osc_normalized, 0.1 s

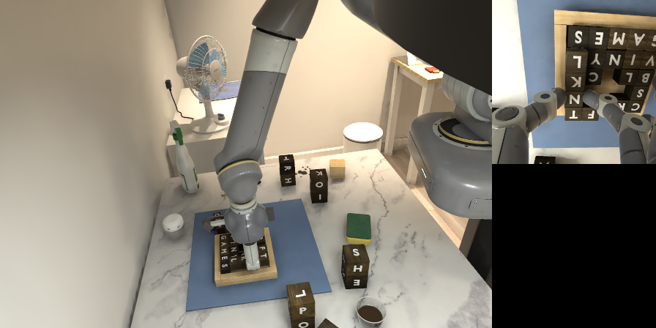R 533 119 74, 1 -6 -100, 26 -96 6, 20, tips 0 -22 176, 30 106 171, 0 21 179, -30 106 170. Camera 367 671 721, 22 -81 -54, -98 -18 -12

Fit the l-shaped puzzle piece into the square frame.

[0.003, -0.001, -0.019, 0.000, 0.000, 0.000, 0.92, 0.000, 0.000, 0.000, 0.000, 0.000, 0.000, 0.000, 0.000, 0.000, 0.000, 0.000, 0.000]
